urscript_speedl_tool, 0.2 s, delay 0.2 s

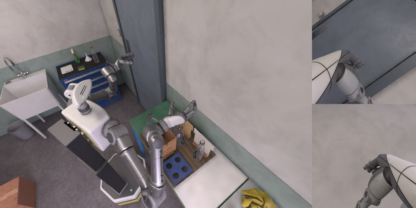R 96 556 514, 38 -1 93, 89 -27 -37, 104, tips 9 -10 133, 25 112 135, 7 113 135, -11 113 131. L -247 567 1062, 100 -7 7, 7 7 -99, 104, tips 9 10 133, 25 -112 135, 7 -113 135, -11 -113 131. Base. Camera 1135, -6 73 68, 100 8 0

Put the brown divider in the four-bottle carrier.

speedl(in_tool([-0.013, 0.020, -0.013, 0.00, 0.01, 0.02]), a=5) # right
rq_move(0) # right
set_thumb([0.000, 0.000, 0.000]) # right
set_index([0.000, 0.000, 0.000]) # right
set_middle([0.000, 0.000, 0.000]) # right
set_ring([0.000, 0.000, 0.000]) # right
speedl(in_tool([0.005, 0.022, 0.015, 0.00, -0.01, 0.02]), a=5) # left
rq_move(0) # left
set_thumb([0.000, 0.000, 0.000]) # left
set_index([0.000, 0.000, 0.000]) # left
set_middle([0.000, 0.000, 0.000]) # left
set_ring([0.000, 0.000, 0.000]) # left
set_base([-0.099, -0.209, -0.40])
